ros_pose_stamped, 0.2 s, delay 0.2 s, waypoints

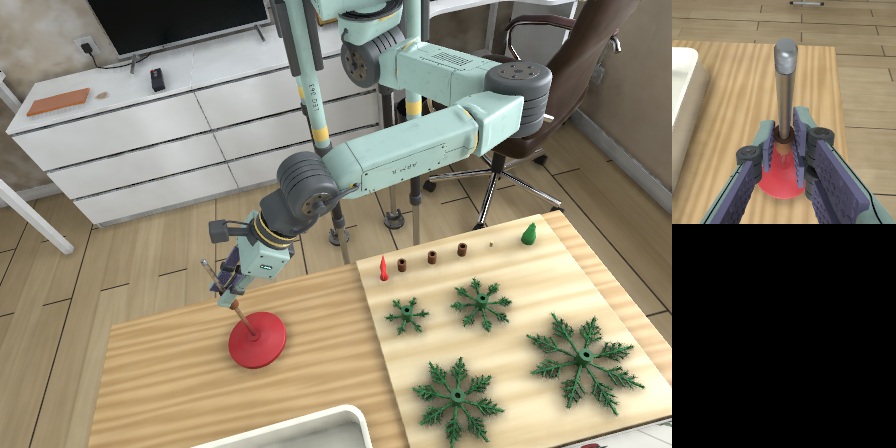R 650 -398 186, 0 -71 -70, -100 0 0, 16. Camera 1044 -230 718, -66 5 -75, 25 96 -15
pose: {position: {x: 0.6503, y: -0.3981, z: 0.1858}, orientation: {x: 0.653, y: -0.653, z: 0.272, w: 0.271}}
gripper: {position: 0.0159}

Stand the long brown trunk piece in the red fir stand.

pose: {position: {x: 0.6509, y: -0.3974, z: 0.0961}, orientation: {x: 0.654, y: -0.653, z: 0.269, w: 0.271}}
gripper: {position: 0.0005}
